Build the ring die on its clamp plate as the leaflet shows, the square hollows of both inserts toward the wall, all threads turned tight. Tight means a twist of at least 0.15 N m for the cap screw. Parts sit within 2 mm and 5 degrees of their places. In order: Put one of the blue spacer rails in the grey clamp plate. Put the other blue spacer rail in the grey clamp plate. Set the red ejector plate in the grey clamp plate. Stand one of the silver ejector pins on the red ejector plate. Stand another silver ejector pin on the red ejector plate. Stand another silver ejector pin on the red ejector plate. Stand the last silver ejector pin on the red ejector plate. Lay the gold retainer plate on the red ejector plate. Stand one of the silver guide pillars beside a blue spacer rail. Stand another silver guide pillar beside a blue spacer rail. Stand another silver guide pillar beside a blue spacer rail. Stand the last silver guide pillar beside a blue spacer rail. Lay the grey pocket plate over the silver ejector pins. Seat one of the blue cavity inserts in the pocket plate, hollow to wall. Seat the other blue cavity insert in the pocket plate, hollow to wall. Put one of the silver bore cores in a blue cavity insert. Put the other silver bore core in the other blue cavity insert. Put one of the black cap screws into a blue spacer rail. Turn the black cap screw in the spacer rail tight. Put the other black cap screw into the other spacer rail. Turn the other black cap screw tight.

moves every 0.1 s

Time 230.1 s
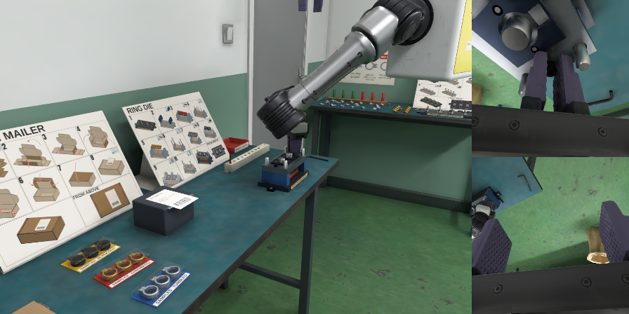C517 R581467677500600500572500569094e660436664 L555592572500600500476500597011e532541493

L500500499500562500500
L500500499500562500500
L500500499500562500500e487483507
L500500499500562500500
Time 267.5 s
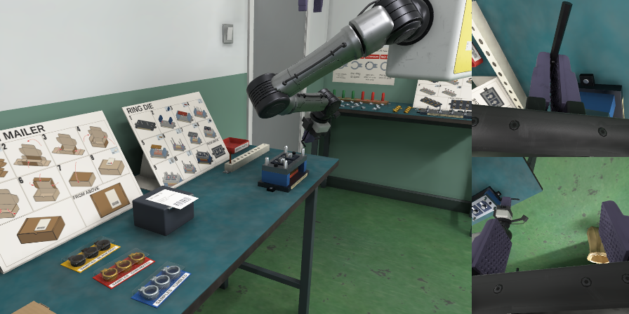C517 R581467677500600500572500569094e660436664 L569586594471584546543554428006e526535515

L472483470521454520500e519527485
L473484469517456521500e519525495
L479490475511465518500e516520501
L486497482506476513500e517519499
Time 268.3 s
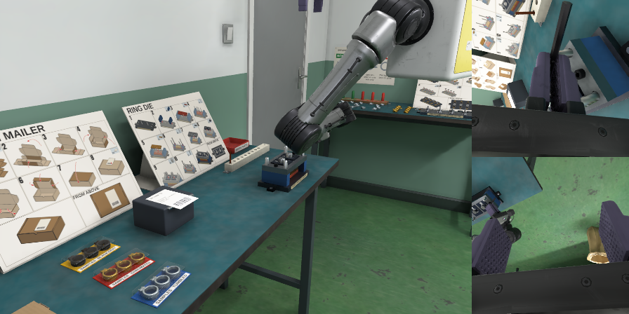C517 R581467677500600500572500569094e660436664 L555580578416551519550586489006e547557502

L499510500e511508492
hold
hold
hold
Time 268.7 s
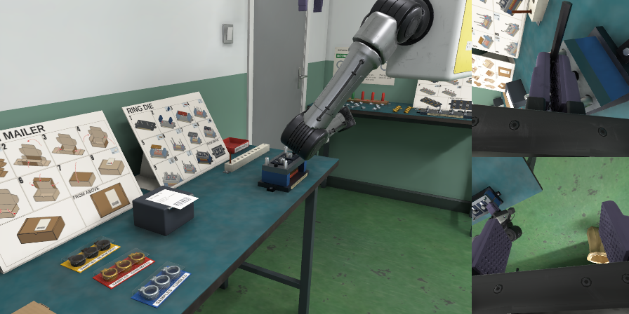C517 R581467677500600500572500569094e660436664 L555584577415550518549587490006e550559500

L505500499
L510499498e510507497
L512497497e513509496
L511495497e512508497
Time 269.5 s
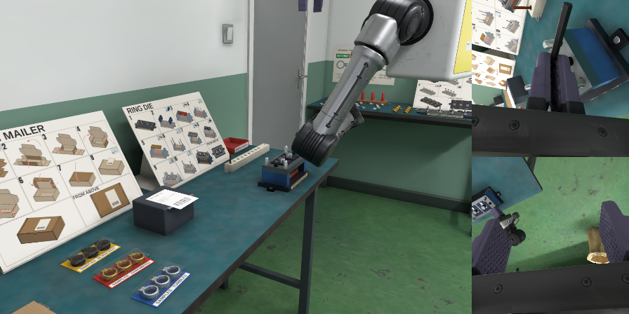C517 R581467677500600500572500569094e660436664 L561581576415550519549587490006e557563498

L498499500499498501500e508504498
L494500501498497500500e508505501
L489501505497498496500e509504499
L486502508497499490500e510505497
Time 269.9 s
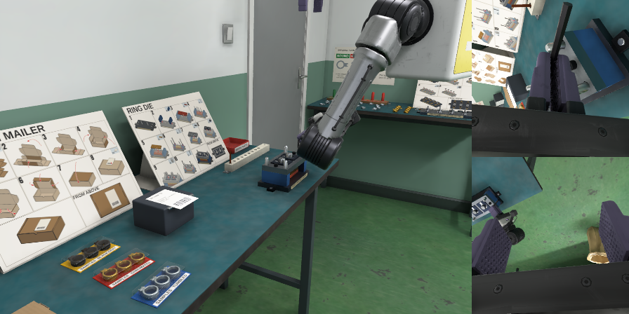C517 R581467677500600500572500569094e660436664 L558581577417553514552585488005e561565497

L486503508497500487500e510504498
L490504507498500487500e506503500
L495502504499500492500e502501501
hold
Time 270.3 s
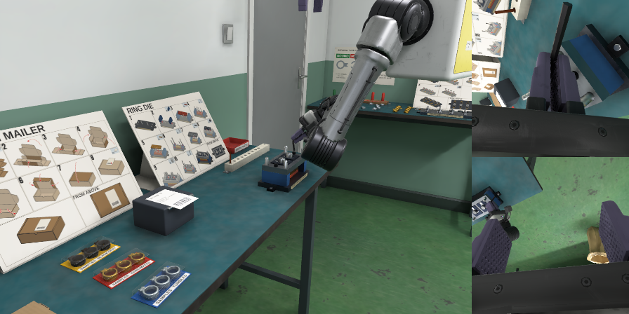C517 R581467677500600500572500569094e660436664 L555582579425565513564576486005e563566497

L500500500
hold
hold
L501502501500500502500e504502500
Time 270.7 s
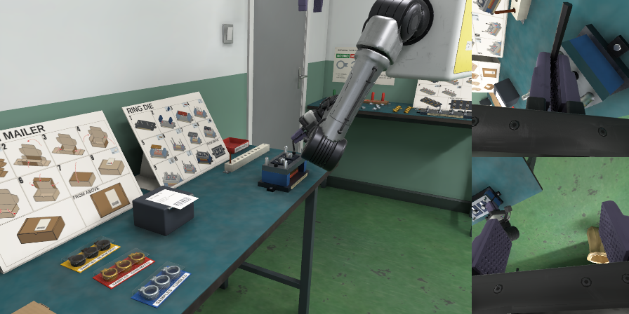C517 R581467677500600500572500569094e660436664 L555582579425565513564576486005e563566497

L502504501500500504500e509504499
Le511505498
L501502500
L499502500e506503498
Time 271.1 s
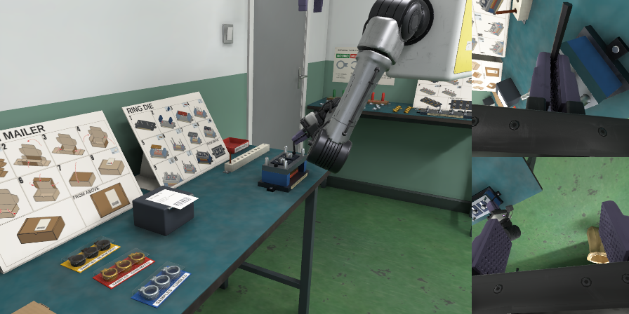C517 R581467677500600500572500569094e660436664 L555584580423563513561578486005e567568497

L499502500
L500502500
L499501500500500501500
L500501500501500504500
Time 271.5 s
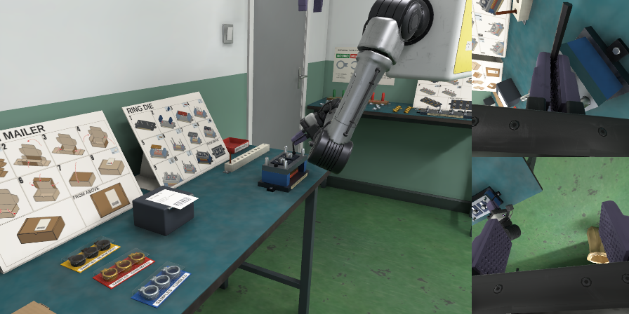C517 R581467677500600500572500569094e660436664 L555584580422562513560579486006e568568496

L501501499502500507500e508503497
L502500499502500507500e512504496
L503500499501500506500
Le507502498
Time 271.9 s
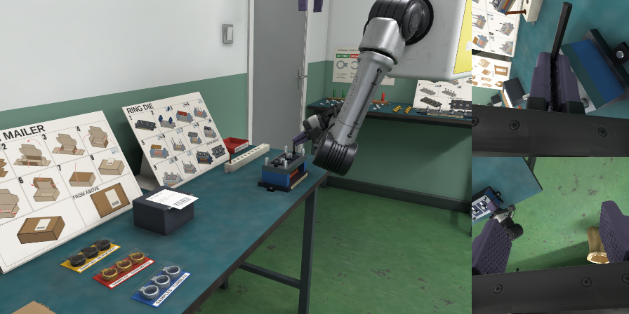C517 R581467677500600500572500569094e660436664 L555584580417554514553584488005e571569495

hold
hold
L502501499501502502500
L503502499501505504500
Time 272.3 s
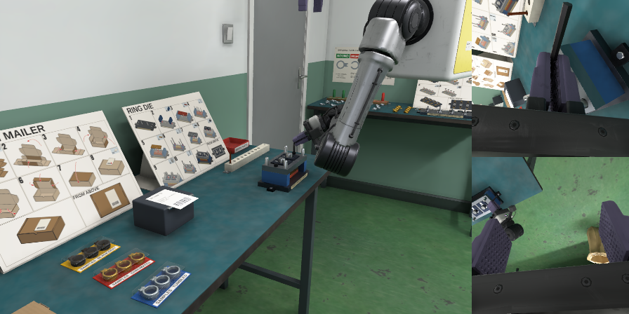C517 R581467677500600500572500569094e660436664 L556585580416552517550586488005e572570494

L504502499501509503500
L504500499500511501500
L504500499500513500500
L504500498499514500500
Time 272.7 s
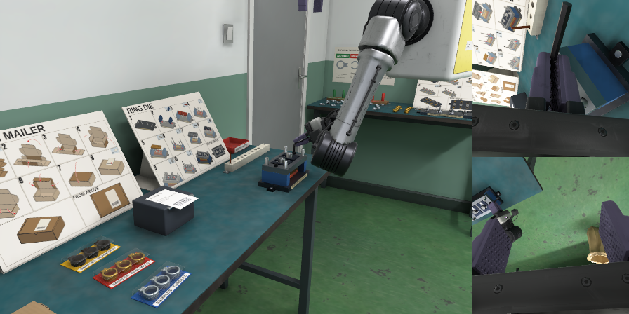C517 R581467677500600500572500569094e660436664 L557585579418550528546587482006e568567489

L505500498499515500500
L505500498499514500500
L504500498499510500500
hold
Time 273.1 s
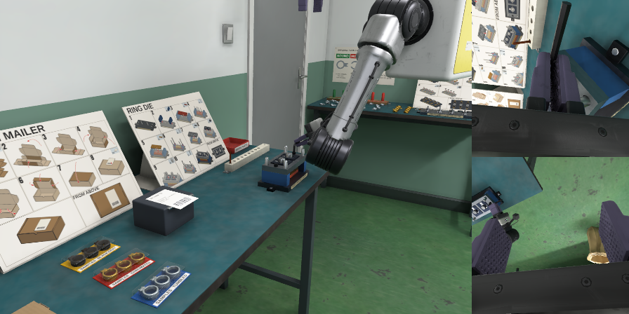C517 R580467677500600500572500569094e660436664 L558585579424550542543587475006e564564483

hold
L500500500499496500500
L498499501499491499500
L498496501499491499500
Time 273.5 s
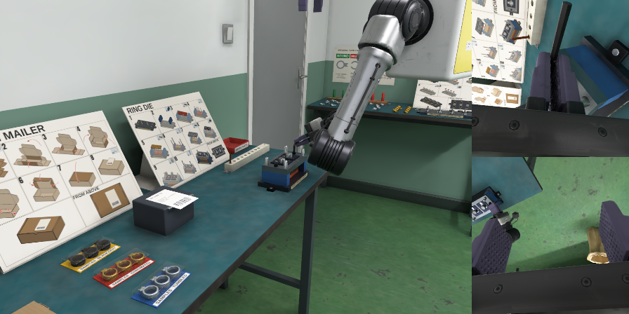C517 R581467677500600500572500569094e660436664 L558585579422550537545586477006e565565485

L499493500
L499490498499499499500
L496488495499499497500
L488487485498495496500e491494492
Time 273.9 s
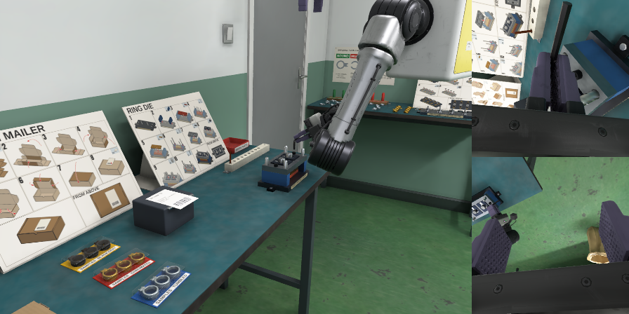C517 R581467677500600500572500569094e660436664 L557581578422553533548585478006e566566486

L481488474498492496500e489490484
L474492464498489496500e488487475
L471496458499488496500e489484469
L469499456499487496500e489481467
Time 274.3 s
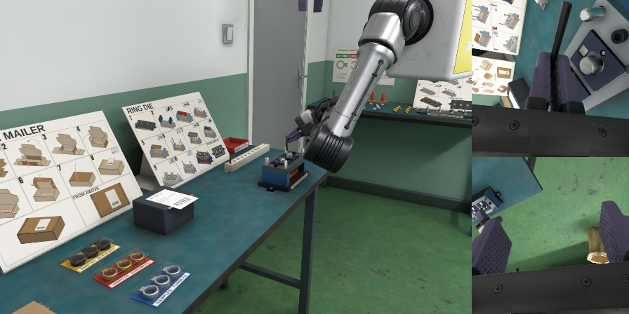C517 R581467677500600500572500569094e660436664 L547578565422558521556581483006e561560477

L470501457499487496500
L472505461499488496500
L477509467499490495500
L485511478499493495500
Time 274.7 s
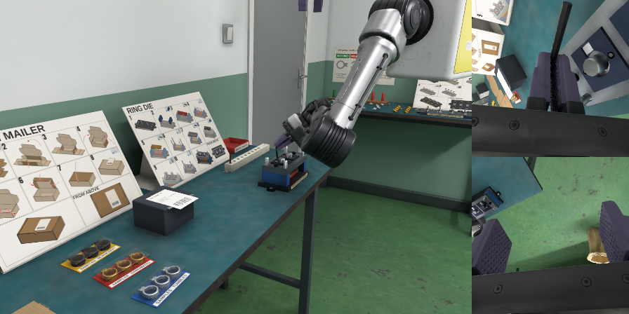C517 R581467677500600500572500569094e660436664 L535580547424564506564576493006e558552465

L493511489499497496500
L498507497
L500503499500500499500
hold
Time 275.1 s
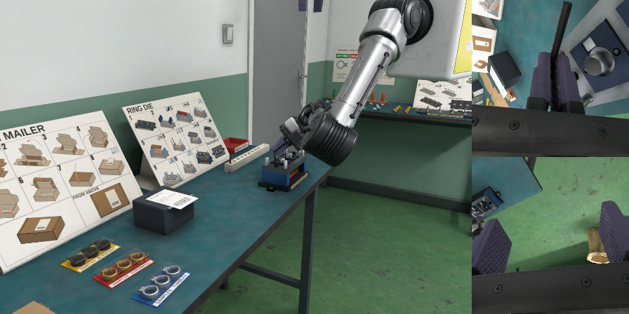C517 R581467677500600500572500569094e660436664 L534583546426567505566575494006e558551462

hold
L502501501501501503500
L503502501502502506500
L503503500502501505500
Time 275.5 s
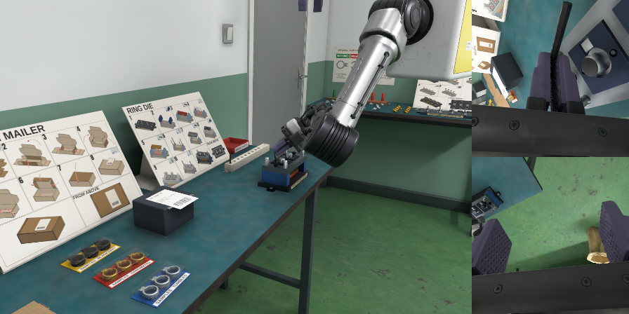C517 R581467677500600500572500569094e660436664 L535583546423564506563577494006e558551462

L501502500
L500501501500500501500
L500501501
L499502500
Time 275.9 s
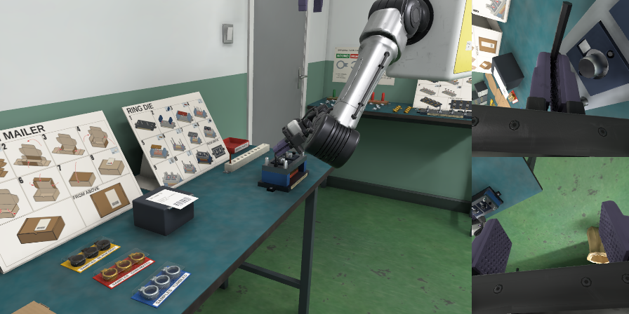C517 R581467677500600500572500569094e660436664 L535584546422562507561579494006e559551462

hold
L499501500500500504500
L502500500501500507500
L503500499501500508500
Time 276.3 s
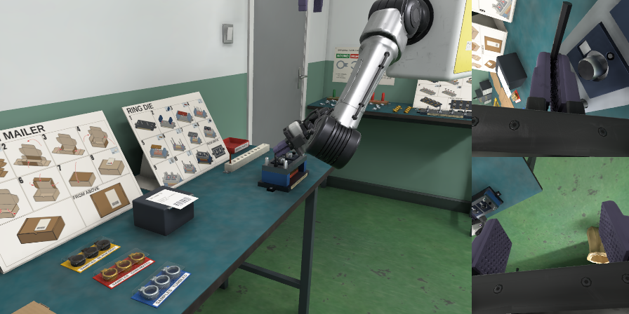C517 R581467677500600500572500569094e660436664 L535584546418556508556583495005e560552462

L503500500501500506500
L502501500500500503500
hold
hold
hold
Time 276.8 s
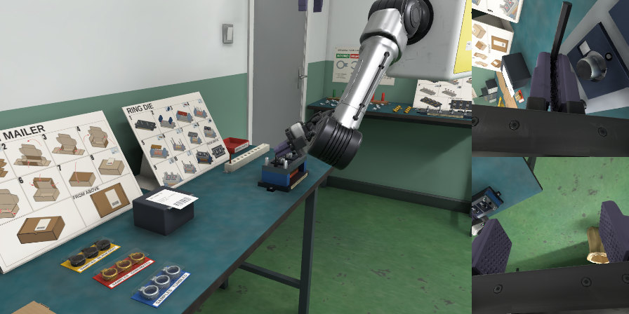C517 R581467677500600500572500569094e660436664 L535584546415553508552585495005e561553462

L502501500500502502500
L503501500500504504500
L504501499500508503500
L504501499500512501500
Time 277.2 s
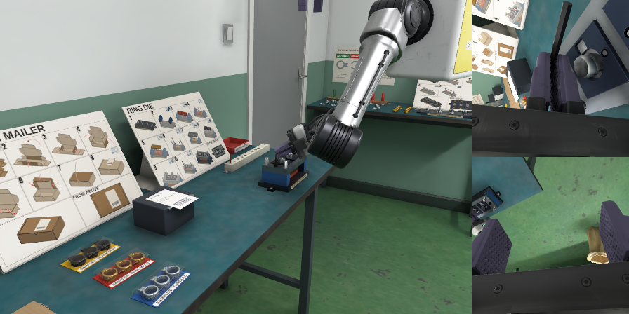C517 R581467677500600500572500569094e660436664 L536585546414549515548587491005e560551460

L504501499500514500500
L505501499500514500500
L505501498500515500500
L505501498499514499500
